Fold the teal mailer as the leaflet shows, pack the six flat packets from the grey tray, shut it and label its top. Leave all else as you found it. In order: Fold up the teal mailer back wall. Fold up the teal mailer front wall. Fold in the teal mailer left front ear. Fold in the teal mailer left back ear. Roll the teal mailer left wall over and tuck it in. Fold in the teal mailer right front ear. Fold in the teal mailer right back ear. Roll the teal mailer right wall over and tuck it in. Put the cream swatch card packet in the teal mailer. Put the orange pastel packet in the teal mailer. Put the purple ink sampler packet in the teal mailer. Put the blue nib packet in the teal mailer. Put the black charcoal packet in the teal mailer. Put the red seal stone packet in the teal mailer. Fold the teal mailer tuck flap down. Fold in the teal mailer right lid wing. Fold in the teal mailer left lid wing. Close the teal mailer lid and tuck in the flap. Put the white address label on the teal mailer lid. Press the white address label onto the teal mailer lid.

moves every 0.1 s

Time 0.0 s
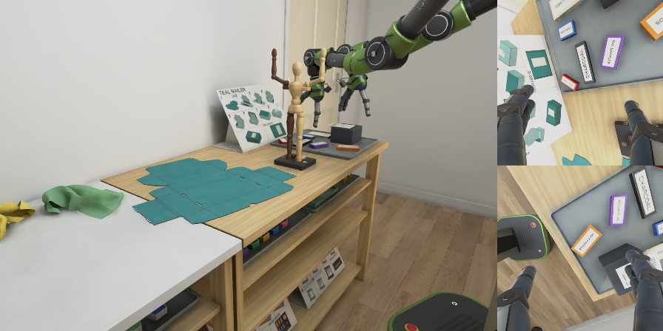C519 R611563611500600500451500587126t500425646i512574647m488574647e670482578 L561567618477588542543548423126t500575645i512426647m488426647e609504532

R503499498 L502499499
R507510497504501500500 L511501490499499503500
R512528494510501499500 L526503474497498507500
R520543489515502498500 L539505460497499511500
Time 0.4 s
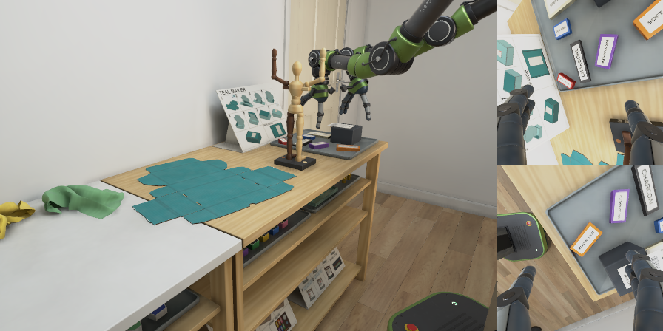C519 R612566611501600504452497588126t500425646i512574647m488574647e672486576 L564567615474588540542548423126t500575645i512426647m488426647e612508529

R525546485518501498500 L545504452499501513500
R530542480518500499500 L546504449501504512500
R533535477518498501500 L546503448502507511500
R537528474517497502500 L544502448503510510500
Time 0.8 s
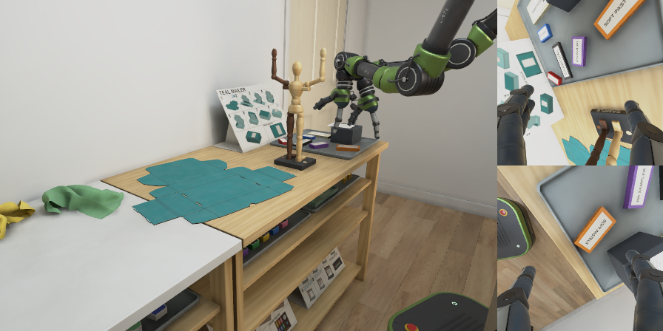C519 R621581606502597524452480585126t500425646i512574647m488574647e684505563 L579569599464583542532553422126t500575645i512426647m488426647e627522510

R541521472517495504500 L543501448505512509500
R546513470516493505500 L543499448505514507500
R550505469515490506500 L544497448506516505500
R554497469513488506500 L543495448505518504500
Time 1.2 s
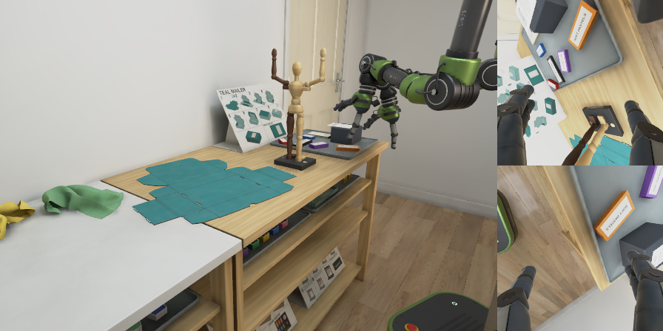C519 R635587597495591542447462576126t500425646i512574647m488574647e706522547 L593569581464577552515560421126t500575645i512426647m488426647e638528485

R556490470511486506500 L543495448505518502500
R557485472509484507500 L543495449505518500500
R557481475507483507500 L543495449505516497500
R557479478505482508500 L542495450504514494500
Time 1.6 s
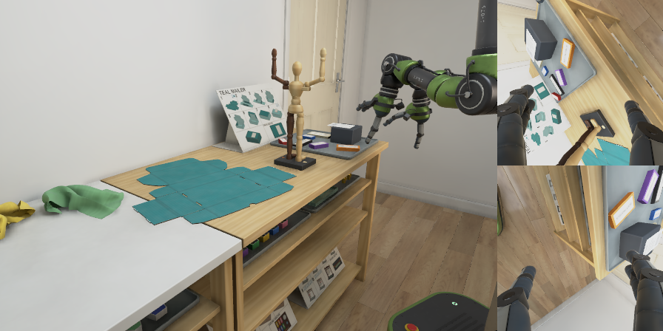C519 R656582586477584549438448559126t500425646i512574647m488574647e732529533 L610567562477573564497565424126t500575645i512426647m488426647e645527460

R557477480503481508500 L542495450503512491500
R557475481501482509500 L543496451502509488500
R556474481499483510500 L544497451501506486500
R555472481498485512500 L535497461500503487500
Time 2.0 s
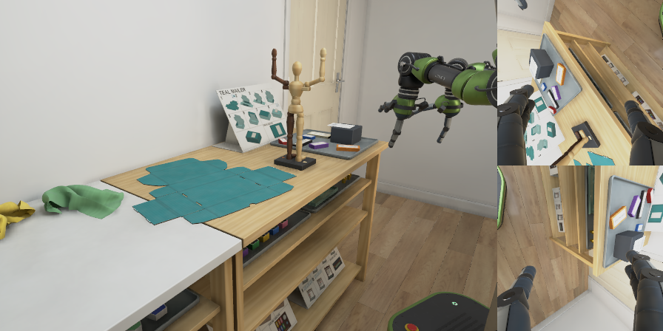C519 R673574580460580544433442546126t500425646i512574647m488574647e756526519 L623566548492574567498567426126t500575645i512426647m488426647e650521441

R553470481497488514500 L521498476
R541474484498492513500 L508499491500501496500
R524484491
hold
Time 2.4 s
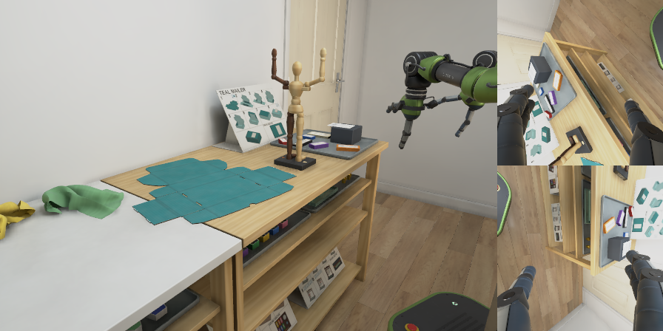C519 R687566575444575537437433540126t500425646i512574647m488574647e766518500 L628565542498574567501567426126t500575645i512426647m488426647e652518435

hold
hold
R500500500 L500500500
hold
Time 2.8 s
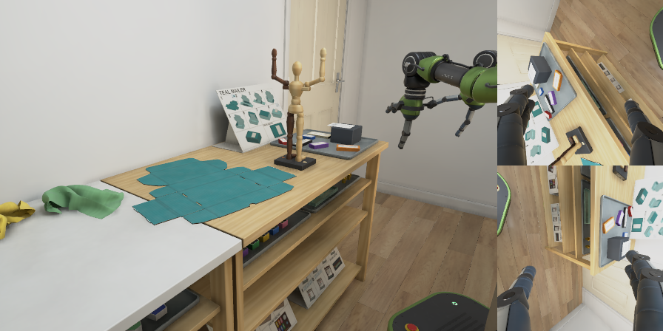C519 R687565575444574537438433540126t500425646i512574647m488574647e767518499 L628565542498574567502567426126t500575645i512426647m488426647e652518435

hold
hold
hold
hold
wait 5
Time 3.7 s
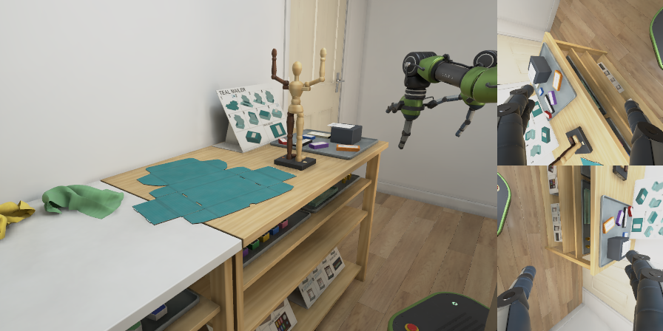C519 R688565575444574537438433540126t500425646i512574647m488574647e767518499 L628565542498574567502567426126t500575645i512426647m488426647e652518435

hold
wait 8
B501504502
B502511504
B503518507
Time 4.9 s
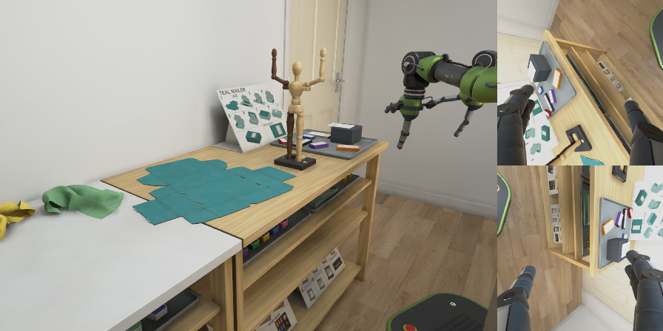C519 R685565574443574536437433540126t500425646i512574647m488574647e765518499 L626565541497574567502567426126t500575645i512426647m488426647e651518434

B504525510
B505531513
B506538515
B507544517
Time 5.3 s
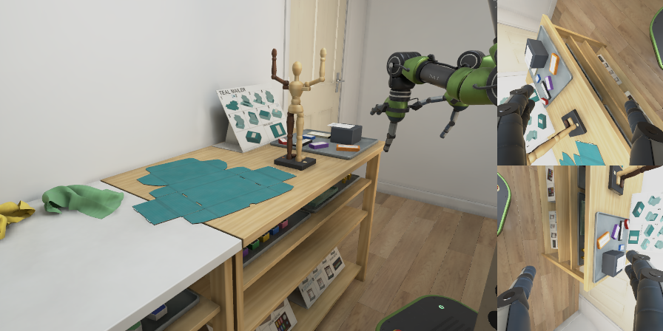C519 R667565568442574534436433537126t500425646i512574647m488574647e752518497 L609565532495574567505567426126t500575645i512426647m488426647e640518428

B508549519
B508553522
B508558524
B509561525
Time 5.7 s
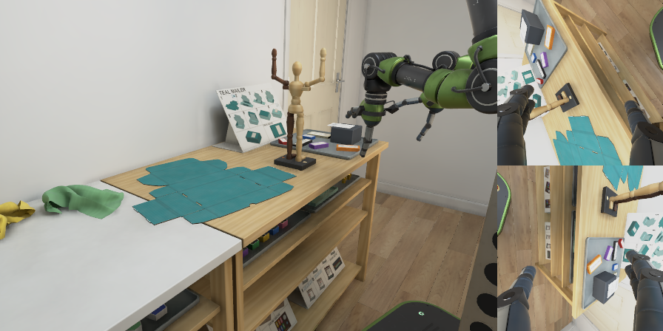C519 R639565557440574530433433533126t500425646i512574647m488574647e730518491 L584565517490574566510567426126t500575645i512426647m488426647e623518416

B510564525
B510567526
B510569527
B510569528
